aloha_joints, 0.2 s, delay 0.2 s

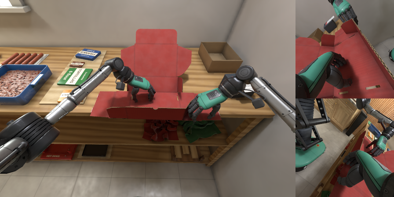R joints 38 44 -32 90 89 -91 -73, 445 -210 881, -3 -1 -100, -16 99 0, 52, tips 15 13 125, 21 80 125, 4 81 125, -12 81 122, -27 84 110. L joints 53 20 -45 70 73 -73 -50, 552 48 867, -2 -1 -100, -21 98 0, 53, tips 15 -13 124, 21 -80 125, 4 -81 125, -12 -82 122, -27 -84 109. Torso joints 290. Base. Head 3 43. Camera 114 3 1345, 68 3 -73, 5 -100 0
[0.927, 0.356, -0.791, 1.214, 1.276, -1.274, -0.867, 0.55, 0.015, -0.013, 0.124, 0.021, -0.080, 0.125, 0.004, -0.081, 0.125, -0.012, -0.082, 0.122, -0.027, -0.084, 0.109, 0.664, 0.771, -0.564, 1.571, 1.551, -1.586, -1.270, 0.54, 0.015, 0.013, 0.125, 0.021, 0.080, 0.125, 0.004, 0.081, 0.125, -0.012, 0.081, 0.122, -0.027, 0.084, 0.110, 0.290, 0.000, 0.000, 0.000, 0.045, 0.745]

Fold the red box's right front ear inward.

[0.918, 0.351, -0.795, 1.190, 1.279, -1.269, -0.886, 0.61, 0.014, -0.011, 0.125, 0.021, -0.081, 0.126, 0.004, -0.086, 0.127, -0.012, -0.081, 0.122, -0.028, -0.084, 0.109, 0.866, 0.530, -0.687, 1.313, 1.479, -1.671, -1.220, 0.55, 0.015, 0.013, 0.125, 0.021, 0.081, 0.125, 0.004, 0.081, 0.125, -0.013, 0.082, 0.122, -0.027, 0.084, 0.109, 0.290, 0.000, 0.000, 0.000, 0.045, 0.744]
